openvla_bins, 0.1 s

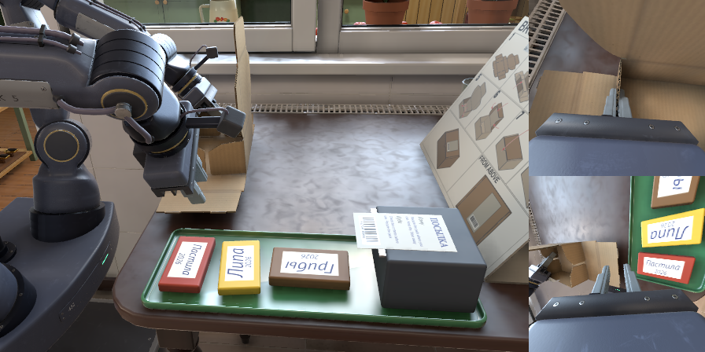R -95 14 623, 18 51 84, 0 86 -51, 25. L -77 -113 1002, 68 67 29, -2 41 -91, 3. Base. Camera 410, -3 -88 -48

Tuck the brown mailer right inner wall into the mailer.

128 128 128 128 128 128 58 128 127 129 115 129 129 0 128 128 128
